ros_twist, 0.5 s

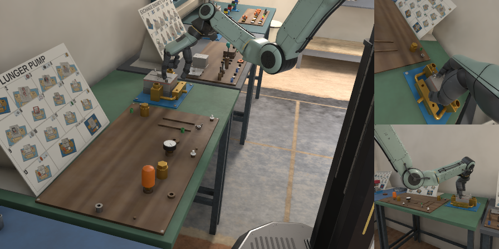R 526 -339 892, 1 0 -100, 97 26 1, 30, tips 19 27 148, 18 100 151, 8 53 89, -13 48 80. Base. Camera 497 1088 1458, -2 -88 -48, -100 -1 6

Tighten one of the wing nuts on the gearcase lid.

twist: {linear: {x: 0.000, y: 0.001, z: 0.000}, angular: {x: 0.00, y: 0.00, z: 0.00}}
gripper: {position: 0.012}
thumb: {thumb_x: 0.000, thumb_y: 0.000, thumb_z: 0.000}
index: {index_x: 0.005, index_y: -0.024, index_z: -0.012}
middle: {middle_x: 0.000, middle_y: 0.000, middle_z: 0.000}
ring: {ring_x: 0.000, ring_y: 0.000, ring_z: 0.000}
cmd_vel: {linear: {x: 0.000, y: 0.000}, angular: {z: 0.000}}
